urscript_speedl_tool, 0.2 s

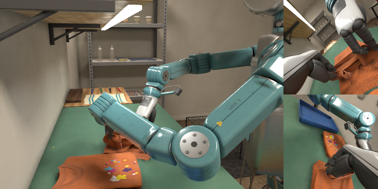R 19 336 764, 4 100 6, -61 7 -79, 0, tips 14 36 125, 21 49 125, 2 47 124. L -113 336 770, -5 94 34, 15 34 -93, 0, tips 15 -37 125, 22 -51 126, 5 -54 127. Base. Camera 414, 0 24 97, 100 0 0

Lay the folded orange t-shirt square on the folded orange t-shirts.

speedl(in_tool([0.013, 0.016, 0.004, 0.06, 0.01, 0.04]), a=5) # right
rq_move(255) # right
set_thumb([0.000, 0.000, 0.000]) # right
set_index([0.000, 0.000, 0.000]) # right
set_middle([0.000, 0.000, 0.000]) # right
speedl(in_tool([-0.003, 0.019, -0.006, 0.00, 0.00, 0.00]), a=5) # left
rq_move(255) # left
set_thumb([0.000, 0.000, 0.000]) # left
set_index([0.000, 0.000, 0.000]) # left
set_middle([0.000, 0.000, 0.000]) # left
set_base([0.000, 0.000, 0.00])
